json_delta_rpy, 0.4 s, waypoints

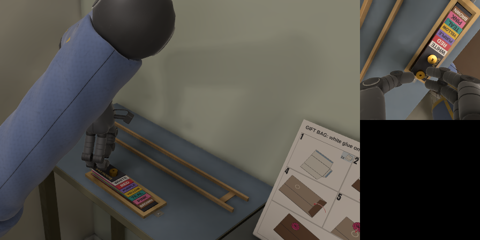R 482 2 49, 1 0 -100, -70 -72 0, 23, tips 0 -23 159, 15 22 160, -15 22 160. Base. Camera 90 -1007 775, 46 74 -48, 86 -51 4

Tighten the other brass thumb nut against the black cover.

{"arm": {"position": {"x": 5.8, "y": -42.1, "z": 1.1}, "rotation": {"roll": -0.3, "pitch": -0.1, "yaw": 11.5}, "thumb": {"thumb_x": 0.0, "thumb_y": 0.1, "thumb_z": 0.1}, "index": {"index_x": 0.0, "index_y": -0.2, "index_z": -0.1}, "middle": {"middle_x": 0.0, "middle_y": 0.1, "middle_z": -0.1}}}
